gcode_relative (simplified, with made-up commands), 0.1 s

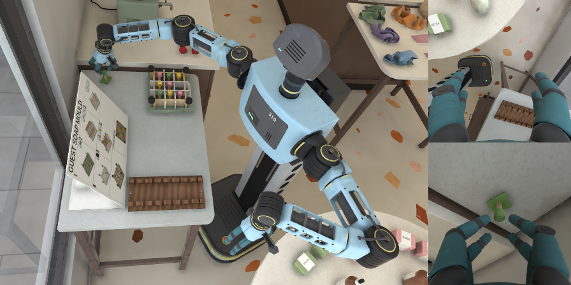R 456 -678 933, 7 -26 -96, 96 26 0, 29, tips 18 -23 131, 19 22 131, -19 22 131, -19 -23 131. L 345 296 1050, 0 0 -100, 100 -5 0, 112, tips 19 66 131, 19 -66 131, -19 -66 131, -19 66 131. Base. Camera 746 455 2031, -40 -42 -81, -85 51 16

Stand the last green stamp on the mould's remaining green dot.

T1 G91 G1 X0.3 Y-0.9 Z-2.5 A0.0 B0.0 C0.0 S20.1
T1 M100 (thumb) 0.0 2.5 0.0
T1 M100 (index) 0.0 -2.5 0.0
T1 M100 (middle) 0.0 -3.0 0.0
T1 M100 (ring) 0.0 2.5 0.0
